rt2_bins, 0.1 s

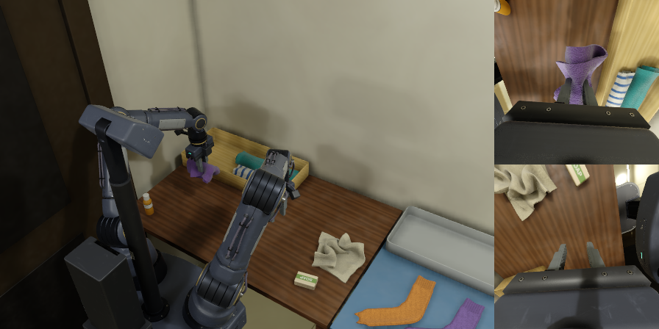R 415 -166 181, -5 0 -100, -96 27 5, 39. L 512 230 153, 4 0 -100, 100 0 4, 20. Base. Camera -607 -828 1376, 62 47 -63, 57 -82 -5

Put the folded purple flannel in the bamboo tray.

0 128 128 128 128 128 128 164 138 137 129 128 126 128 215 128 128 128
